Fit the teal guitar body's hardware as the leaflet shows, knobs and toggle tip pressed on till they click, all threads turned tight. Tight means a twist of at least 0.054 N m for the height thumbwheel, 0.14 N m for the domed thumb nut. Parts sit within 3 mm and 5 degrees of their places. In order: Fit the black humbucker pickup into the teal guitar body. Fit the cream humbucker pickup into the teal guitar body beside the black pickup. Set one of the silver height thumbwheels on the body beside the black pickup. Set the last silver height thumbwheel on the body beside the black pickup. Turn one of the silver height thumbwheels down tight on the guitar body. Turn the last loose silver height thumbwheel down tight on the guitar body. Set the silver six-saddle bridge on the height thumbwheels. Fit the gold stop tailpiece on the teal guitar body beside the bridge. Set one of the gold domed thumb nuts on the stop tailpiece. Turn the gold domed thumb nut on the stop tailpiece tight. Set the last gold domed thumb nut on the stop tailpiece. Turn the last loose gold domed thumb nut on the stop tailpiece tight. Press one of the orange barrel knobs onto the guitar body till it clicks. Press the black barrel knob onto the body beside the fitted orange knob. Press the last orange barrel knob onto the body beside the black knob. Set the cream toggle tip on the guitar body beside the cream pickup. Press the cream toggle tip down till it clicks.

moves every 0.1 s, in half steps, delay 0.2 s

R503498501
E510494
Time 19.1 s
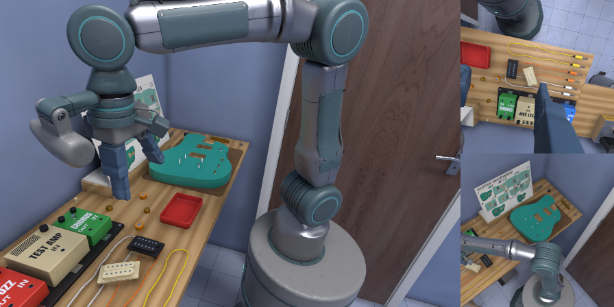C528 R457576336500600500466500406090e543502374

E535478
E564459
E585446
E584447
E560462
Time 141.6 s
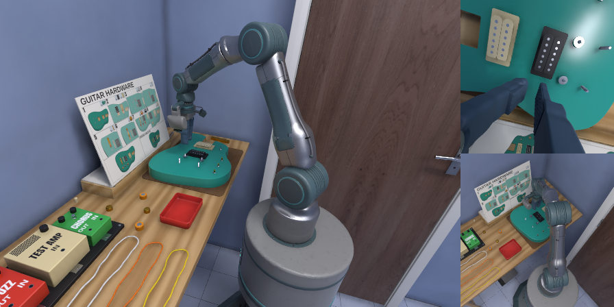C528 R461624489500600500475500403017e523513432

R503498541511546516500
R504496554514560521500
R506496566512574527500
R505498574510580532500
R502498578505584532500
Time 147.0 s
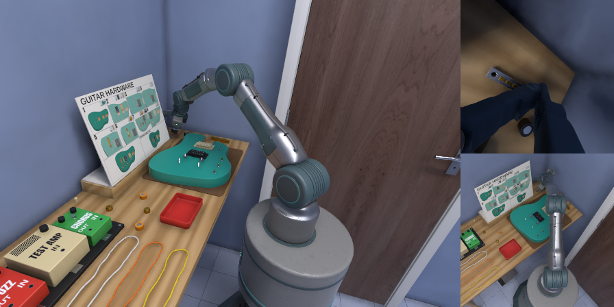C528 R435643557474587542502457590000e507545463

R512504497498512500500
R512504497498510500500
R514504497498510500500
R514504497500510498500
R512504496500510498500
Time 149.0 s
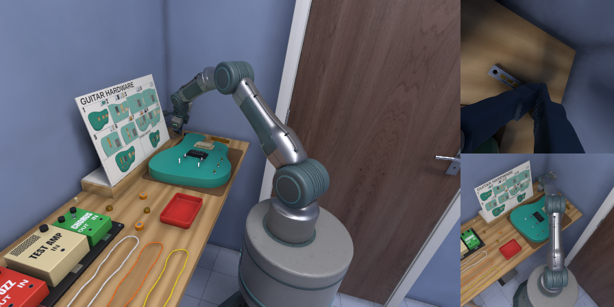C528 R441642556485587546523457588000e506543461

R500478496495464484500
R498494496493452480500
R498504494491438478500
R498500496491428477500
R500496498491422477500
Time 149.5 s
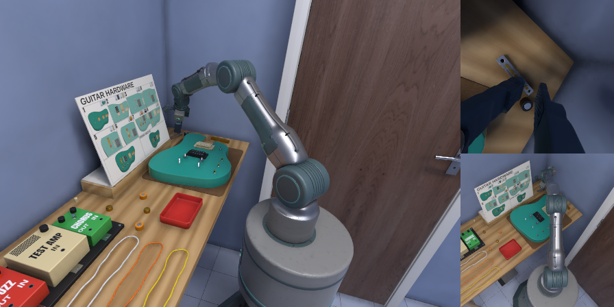C528 R441637556484591539492460591022e508542461

R502492501491422479500
R503492499491428484500
R503492500491438489500
R503492500493452493500
R503494500495464497500
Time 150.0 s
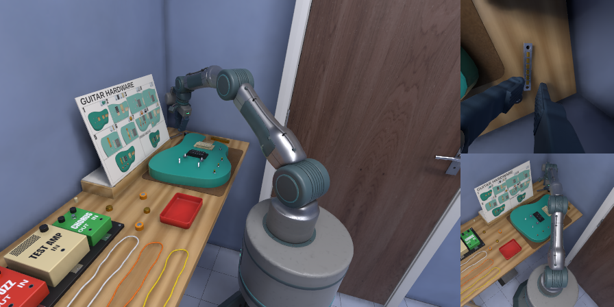C528 R440636556482596519433474569022e508550468

R500502497499480498500
R502508496
R501508494500500500500
hold
hold
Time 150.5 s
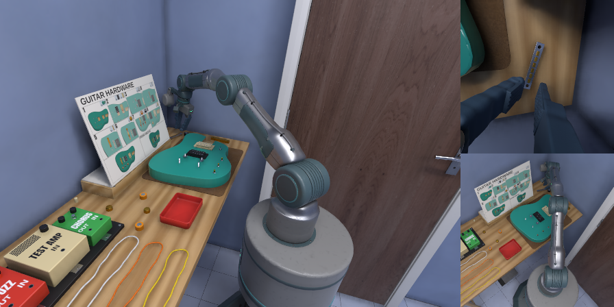C528 R441637556482597512419478554022e508556472

hold
R496518490500502500500
R490538485500506500500
R490548485
R497536492
R503520498
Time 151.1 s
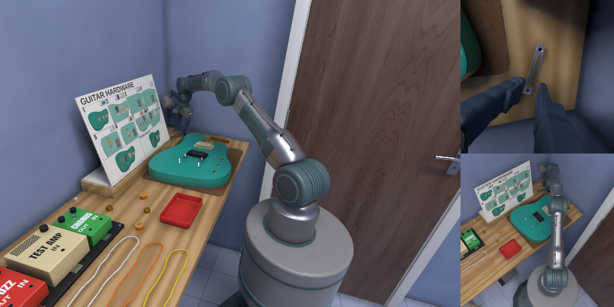C528 R440641555482598512420478555022e507557472

hold
hold
R501500497501500502478
hold
R501498497
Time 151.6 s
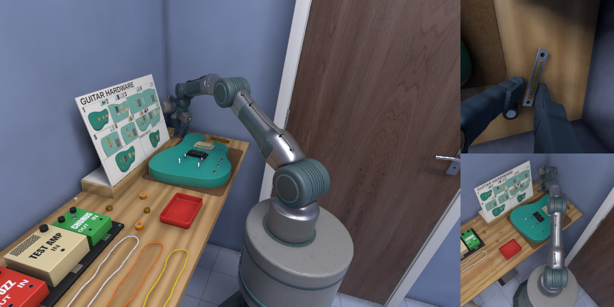C528 R439647555482598513420478556022e506558472

hold
hold
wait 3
R502474496500498500500
R509450492503494501500
R528424474508482502500
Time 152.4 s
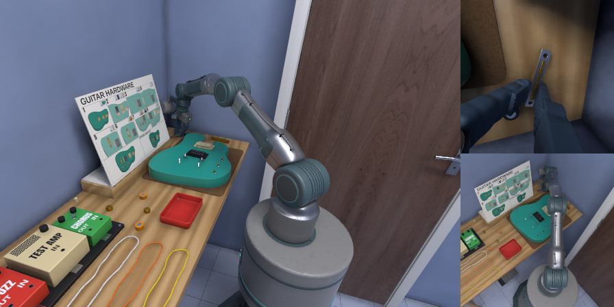C528 R439647555481597513420477556012e506558472

R551416453514466503500
R570412430518450503500
R579418413522438500500
R579430394524430495500
R570444380524426490500
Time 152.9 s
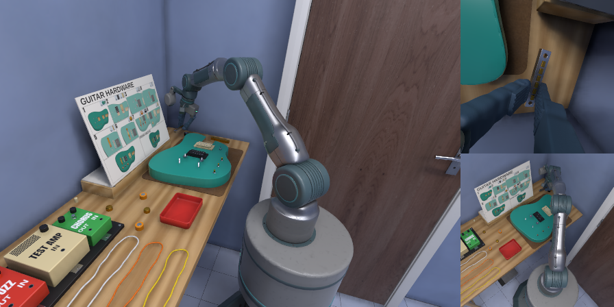C528 R447630547476596517411471535012e515536462

R555462368520422481500
R540478358514418474500
R527494352504414470500
R516504350494412471500
R509514358483410476500
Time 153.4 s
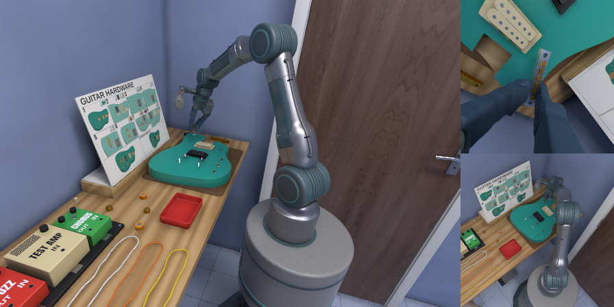C528 R463618517474595519407480468012e531512437

R507520368474412482500
R505526385467422488500
R503524402467432493500
R501520426470448496500
R499514448478464499500
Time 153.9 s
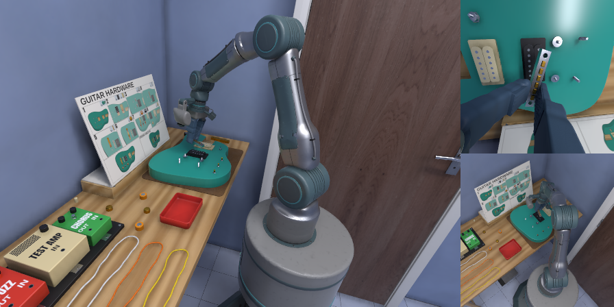C528 R466622481488598488455483412012e530510430

R499514473487480500500
R499512490
R501508496
hold
hold
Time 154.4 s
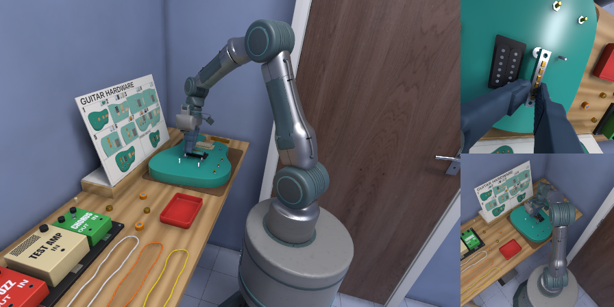C528 R466626472493596473476472407012e527512432

hold
R500500498
R500504500499500502500
R502508500
R502510500
R502510498
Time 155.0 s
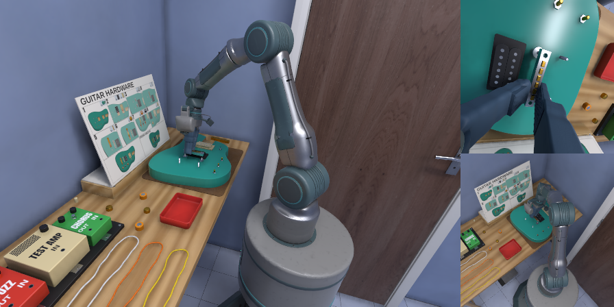C528 R466628473492596472476471407012e526512433

R501510496500500500500
R501510496
R501510498
R501510498
R501506498
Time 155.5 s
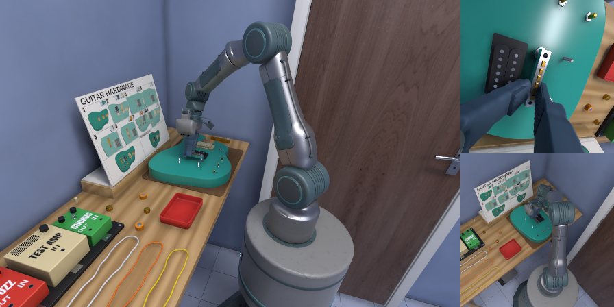C528 R466631472492596472476471407012e525513434

R501502498
hold
hold
R501500498500500502510
R501500498500500502504
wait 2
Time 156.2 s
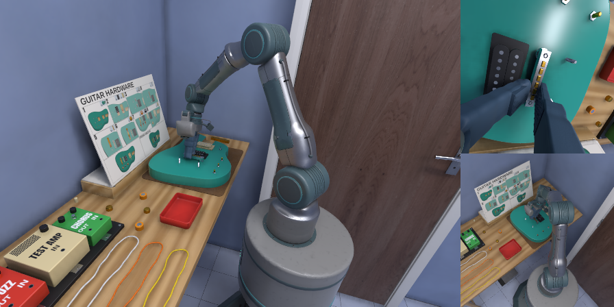C528 R466632472492596471476470408012e525514435

hold
R500500500500500500500
hold
hold
hold
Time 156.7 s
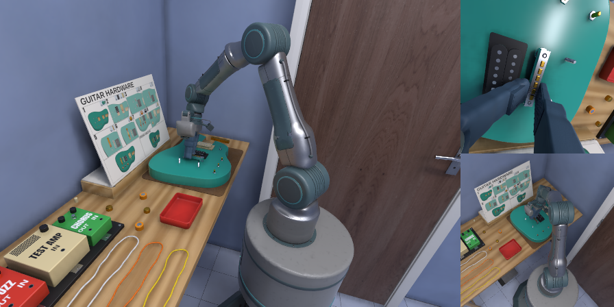C528 R466632472492596472476471407015e525514435

R502486500
R502472500
R502462500500500500500
R501466496
hold
R501490498
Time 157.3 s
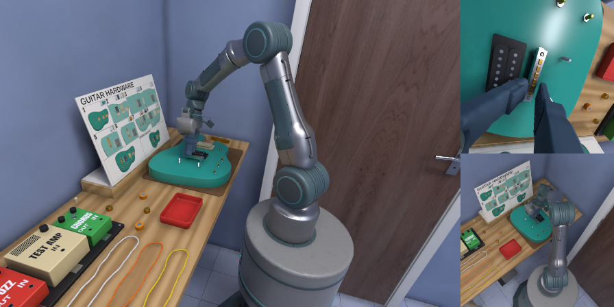C528 R466627472492596471476470408016e527512433

hold
hold
hold
R505492511508512500483
R509488531516524500500
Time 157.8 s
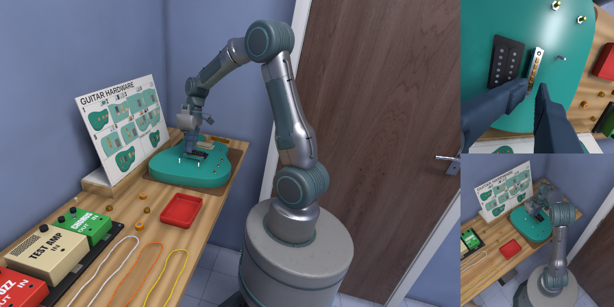C528 R466626472492595471476470408016e527512433

R516480554527540499500
R521478573532552502500
R528480595536566505500
R536486615536574508500
R539496629531578513500
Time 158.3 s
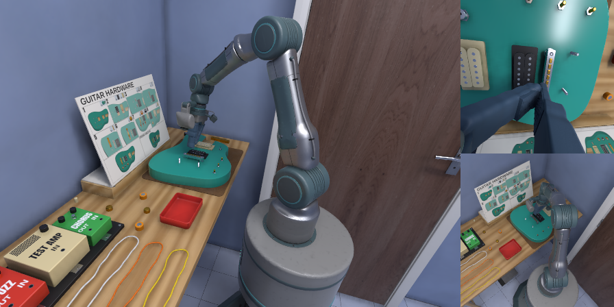C528 R469623482487599489453485413000e532509429

R542504638523576517500
R543512638516574518500
R545516638512574519500
R543522635509572519500
R542526633506570521500
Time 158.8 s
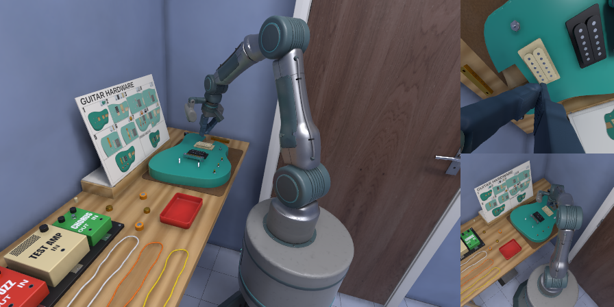C528 R478623514481596522410492456000e536509433

R538528620505564521500
R534528604505556520500
R526522578505544516500
R518516556504530511500
R510512529502516506500
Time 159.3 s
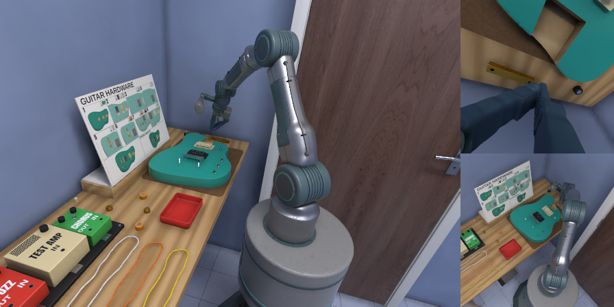C528 R488630546481591536404476511000e535518450

R505514509
hold
hold
hold
R501512502
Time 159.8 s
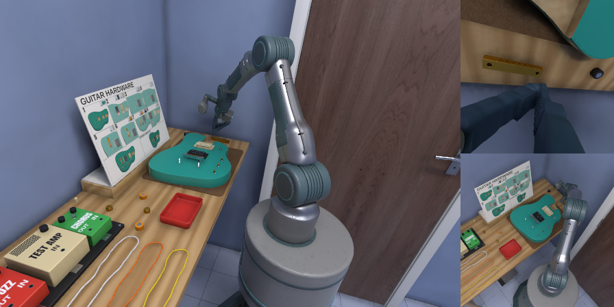C528 R490634553482590539407471524000e534522455

R499526504503500501500
R500536506
R501534504
R503528501
R502520499
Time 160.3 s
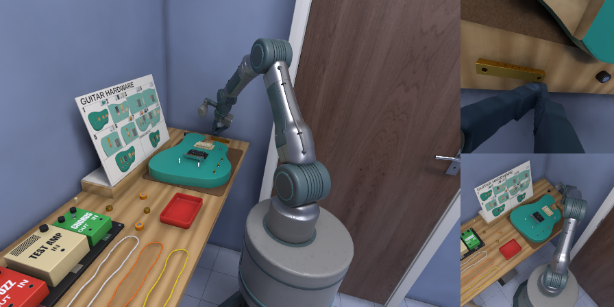C528 R490640555482590540408470524000e533524458

R501508497
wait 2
R501508496
R499506492499496498500
R500506487499494498500
R499506485497492499500
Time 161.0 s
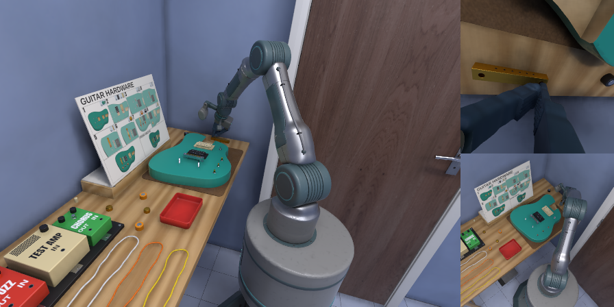C528 R490642555481589541408470524000e533526460

R501504483498492501500
R502504485500492500500
R500504485500494500500
R498504486498494499500
R498504486498492499500
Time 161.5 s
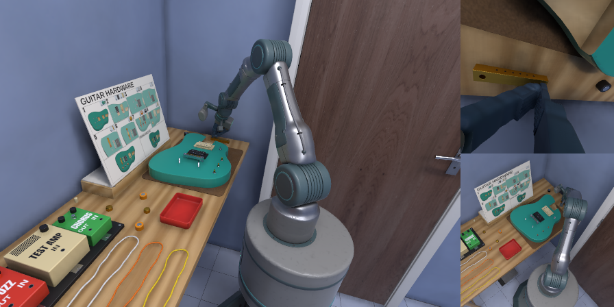C528 R489642553479589540406470518000e534525459

R498504486499490498500
R501504485500490500500
R499504486498492500500
R499504488498492500500
R500504488498492498500
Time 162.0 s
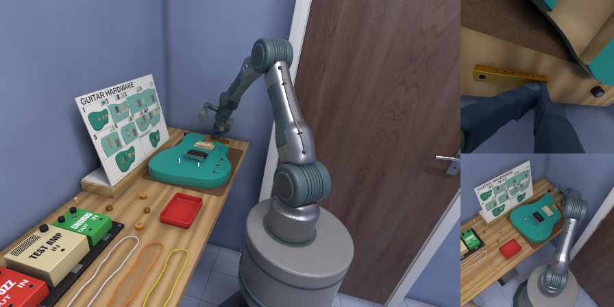C528 R489642551476589538405470511000e534524458

R500504488500490498500
R498504488500488500500
R498504486500488500500
R498504486498486500500
R498504484498486498500
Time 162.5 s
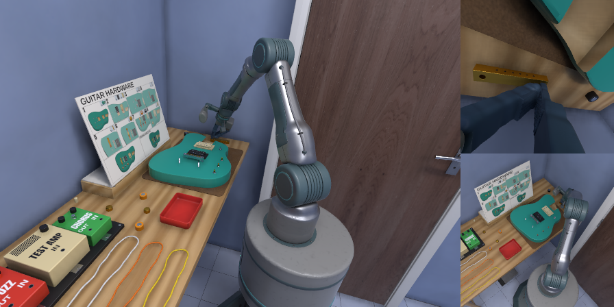C528 R489642549473589537405470504000e535523458

R499504486498488500500
R499504486500490500500
R501504488500490500500
R502504490500492498500
R502504492498494500500
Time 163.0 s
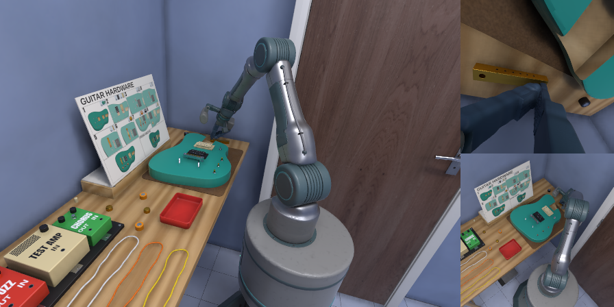C528 R488642547470589534405470494000e536523457

hold
hold
hold
R500484494500498498527
R502464494500496496500
R504454494502488490500
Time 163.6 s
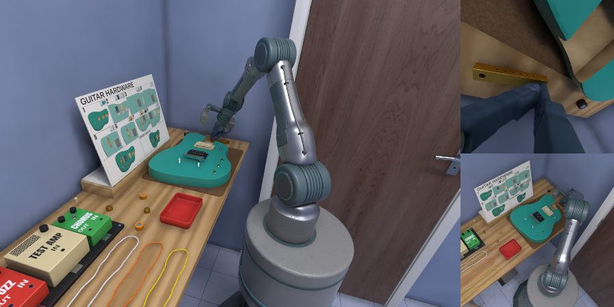C528 R488642546469589532405470491000e536523458

R510462490500476482500
R517478489499460472500
R521492488498446464500
R526502485494434458500
R527502484491426457500
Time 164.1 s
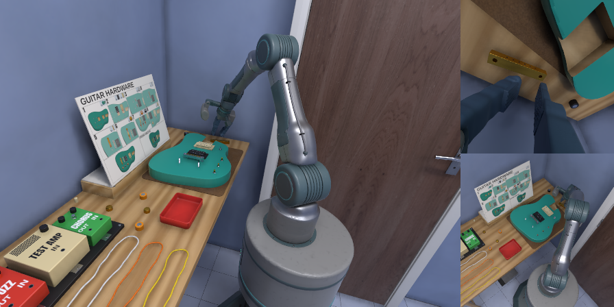C528 R490635545475593528405481476027e537520454

R526498484486422460500
R523496484480422462500
R519494485476422464500
R515496487473422468500
R511496491472428473500
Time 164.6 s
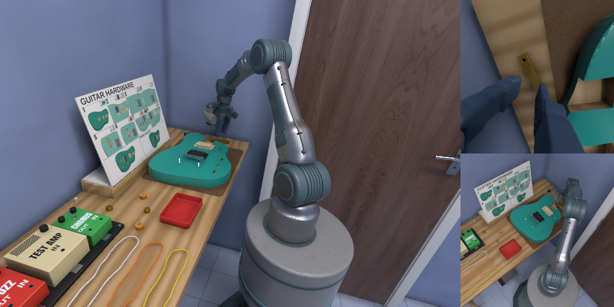C528 R496635542497600509437505423027e533525459

R508496492472436480500
R504496493475452486500
R505496493482466491500
R504504496492482495500
R502510498
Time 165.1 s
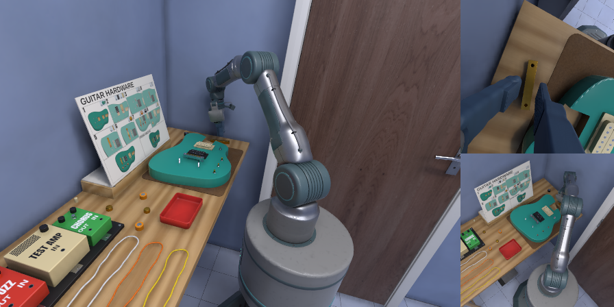C528 R498635540518598490491492401027e526535467

R500508498
R500500498500500500500
hold
hold
hold
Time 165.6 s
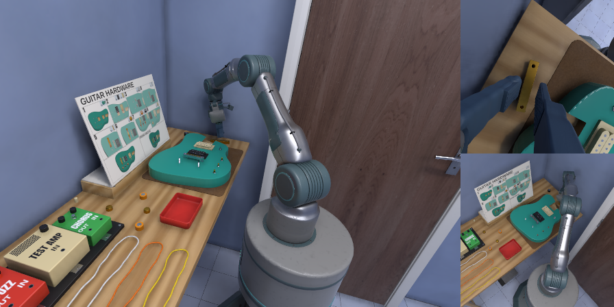C528 R498637540521597488499488401027e525538468

R502522498
R502542500500502502500
R502550500
R502536498
R502520496
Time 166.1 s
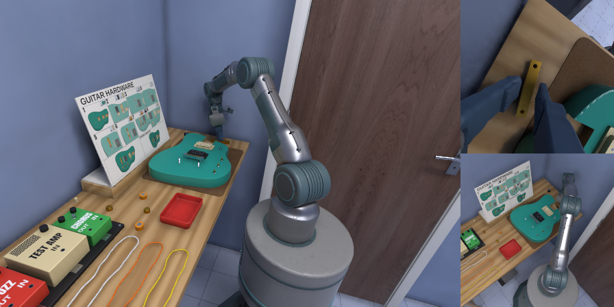C528 R498642540521597487498488401027e524540470

hold
R500502498
hold
hold
R500502498500500500473
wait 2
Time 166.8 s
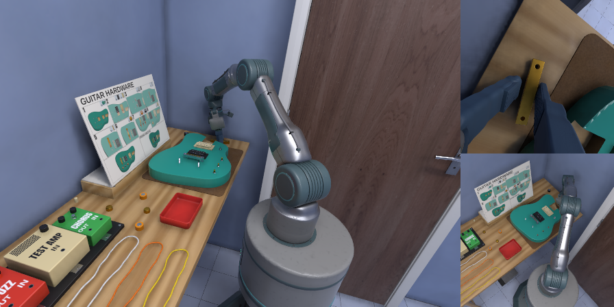C528 R499646540520597487498488401027e524541471

hold
hold
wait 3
R500478496502502500500
R498456492506508502500
R496436482516524506500
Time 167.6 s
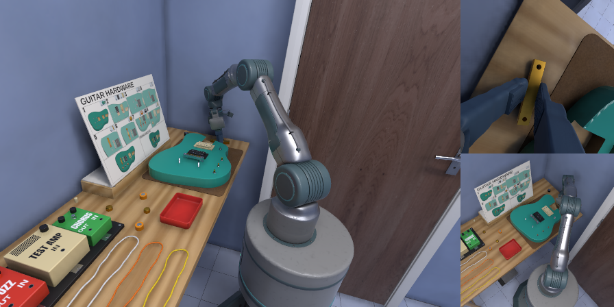C528 R499646540520597487498487401017e524542471

R492434470524542512500
R487434461529560518500
R482438454532574523500
R481444449529580529500
R479448446526584532500
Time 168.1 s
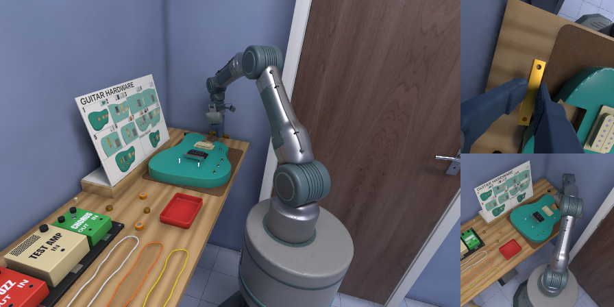C528 R497633536511599498472501404017e529527460

R479454442519584533500
R477458441514586533500
R476464435507586535500
R474468431502586536500
R473474427495586535500
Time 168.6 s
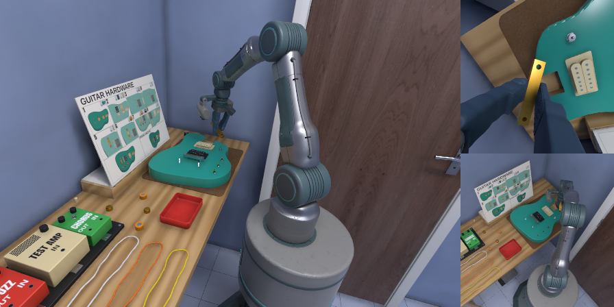C528 R491621522491598519414502449017e538511438

R472480426489588532500
R470488424484588529500
R470492421481586528500
R470496419478586527500
R471500419479588527500
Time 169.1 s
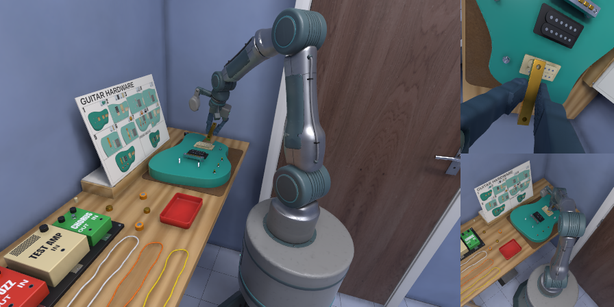C528 R484616505481595526406475522017e543504422

R470506420477588524500
R470512417476588521500
R471518416476588519500
R470520417478586517500
R473520422480580513500
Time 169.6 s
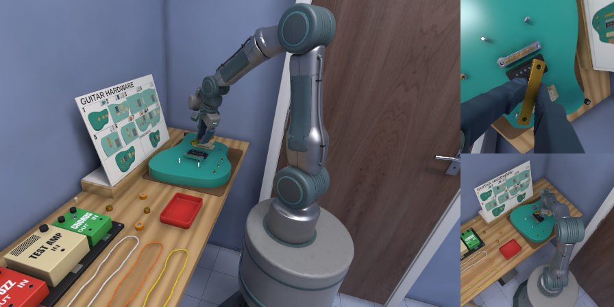C528 R476617485480595523455470584017e545502413

R476520433483570510500
R482516448487554509500
R488512462490538506500
R495512480494520503500
R498512492
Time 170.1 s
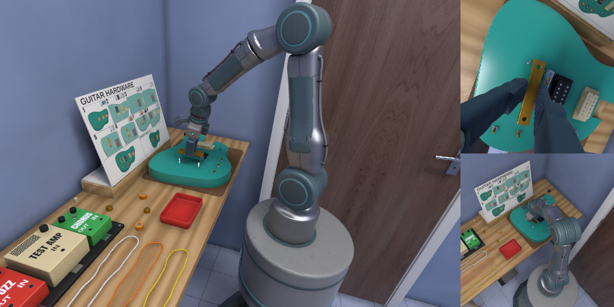C528 R469623466484596521521483596017e542502410

R500508500
hold
hold
hold
R501496498
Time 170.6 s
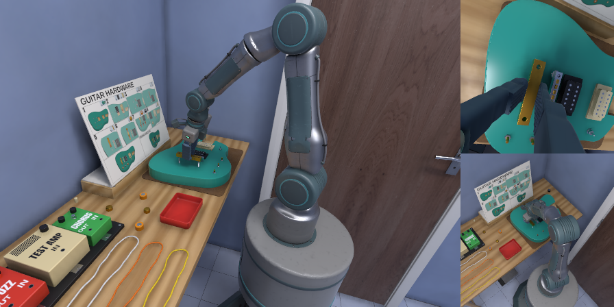C528 R468625465484597520527484595017e540502411

hold
R501500498
R502504500498500500500
R502508500
R502508500
R502510500
R501510498
R501510498
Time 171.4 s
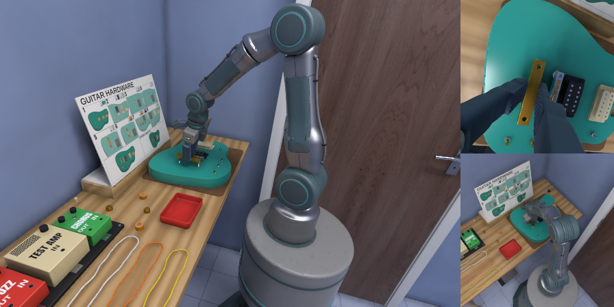C528 R468627465484597519527485595017e539503412

R501508498
R502508500
R502510500
R501510498
R501510498
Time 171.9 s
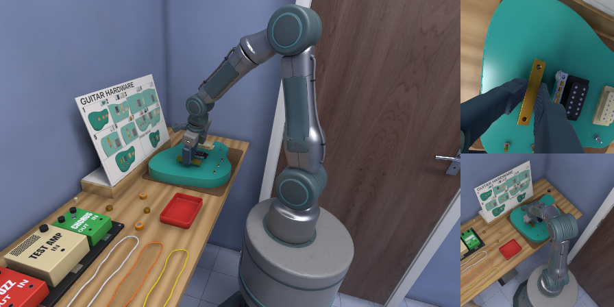C528 R468630465484597519527485595017e538503413

R501508498
R502510500
hold
hold
R500500498500500500510
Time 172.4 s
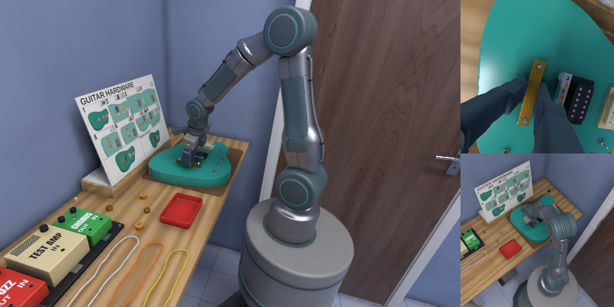C528 R468633465484597519527485595017e536504414

R500500498500500500509
hold
hold
hold
hold
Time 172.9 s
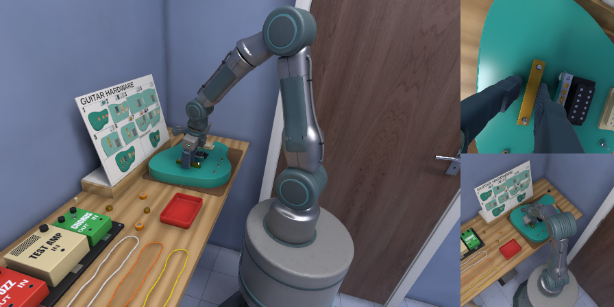C528 R468634465484597519527485595026e535504414

R501480498
R501462496500498500500
R496452482502488501500
R486460464502474500500
R472478442504456499500
R462496423506442499500
R455508406508430498500
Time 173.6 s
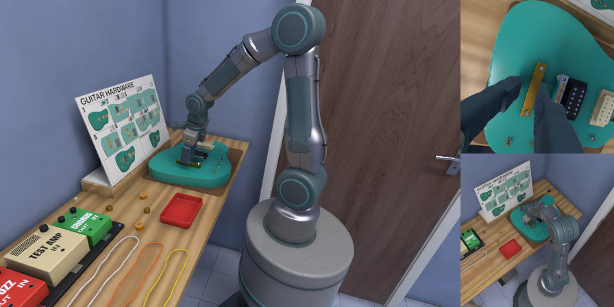C528 R467626462483597519519484597026e540502410

R450512395508422498500
R447516390511416496500
R448516387512416496500
R448520387513416493500
R447522389513418492500
